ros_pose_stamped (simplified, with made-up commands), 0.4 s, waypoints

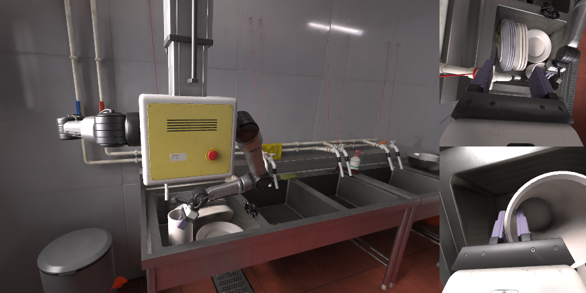R 212 -13 245, -2 56 -83, 100 0 -2, 16. L 491 17 588, 0 -68 -73, -100 0 0, 68. Base. Camera -720 147 900, 91 -34 -25, -34 -94 4
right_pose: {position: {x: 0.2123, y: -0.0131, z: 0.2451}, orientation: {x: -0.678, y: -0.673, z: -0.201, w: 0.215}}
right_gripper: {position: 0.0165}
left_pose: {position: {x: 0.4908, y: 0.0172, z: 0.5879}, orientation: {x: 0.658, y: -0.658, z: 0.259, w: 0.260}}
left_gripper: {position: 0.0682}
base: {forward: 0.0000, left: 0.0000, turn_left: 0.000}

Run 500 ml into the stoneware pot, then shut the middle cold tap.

right_pose: {position: {x: 0.2209, y: -0.0154, z: 0.4039}, orientation: {x: -0.673, y: -0.676, z: -0.212, w: 0.213}}
right_gripper: {position: 0.0000}
left_pose: {position: {x: 0.4908, y: 0.0169, z: 0.5876}, orientation: {x: 0.658, y: -0.658, z: 0.259, w: 0.259}}
